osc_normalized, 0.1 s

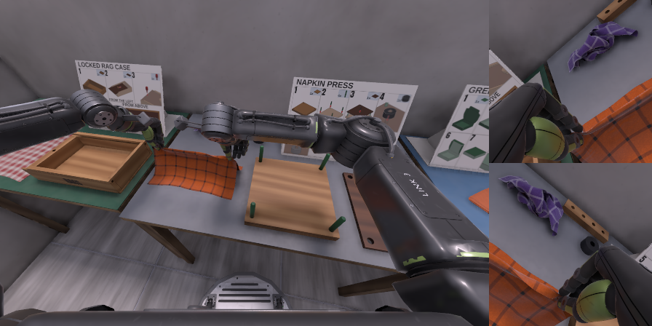R 490 49 112, -1 0 -100, 98 -21 -1, 0, tips 16 37 125, 21 50 126, 4 48 126, -12 47 122, -28 49 109. L 537 306 114, 0 0 -100, -98 20 0, 0, tips 16 -37 125, 22 -50 125, 4 -46 125, -12 -47 121, -28 -49 109. Base. Head 0 48. Camera 101 3 502, 67 0 -74, 0 -100 0

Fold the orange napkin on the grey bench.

[0.100, -0.016, 0.077, 0.000, 0.000, 0.000, 1.00, 0.000, 0.000, 0.000, 0.000, 0.000, 0.000, 0.000, 0.000, 0.000, 0.000, 0.000, 0.000, 0.000, 0.000, 0.000, 0.093, -0.016, 0.071, -0.002, 0.000, 0.014, 1.00, 0.000, 0.000, 0.000, 0.000, 0.000, 0.000, 0.000, 0.000, 0.000, 0.000, 0.000, 0.000, 0.000, 0.000, 0.000, 0.000, 0.000, 0.000, 0.000, 0.000]
